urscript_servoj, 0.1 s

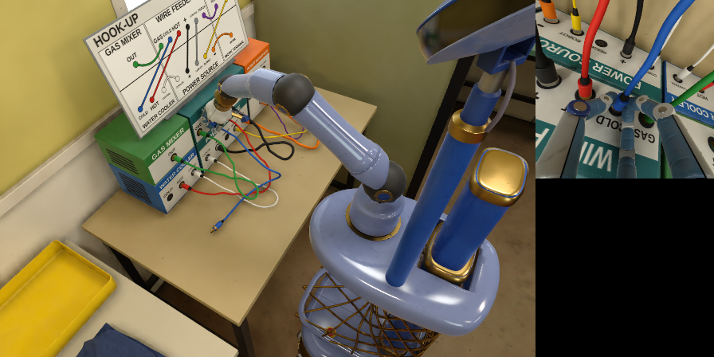R joints -19 42 -36 89 43 31 -118, 693 -65 1009, 48 -8 -87, 14 99 -1, 9, tips 0 -20 149, 7 6 146, -3 8 145. Torso joints 576. Base. Camera -34 684 1911, 36 -54 -76, -85 -52 -4
servoj([-0.3387, 0.7244, -0.6353, 1.5568, 0.7431, 0.5396, -2.0563])
rq_move(239)
set_thumb([0.000, -0.020, 0.149])
set_index([0.007, 0.006, 0.146])
set_middle([-0.003, 0.008, 0.145])
set_torso([0.576])
set_base([0.000, 0.000, 0.0000])

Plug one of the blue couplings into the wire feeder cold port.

servoj([-0.3341, 0.7389, -0.6331, 1.5319, 0.7398, 0.5527, -2.0514])
rq_move(182)
set_thumb([0.000, 0.021, 0.123])
set_index([-0.028, -0.015, 0.112])
set_middle([0.028, -0.016, 0.112])
set_base([0.000, 0.000, -0.0002])
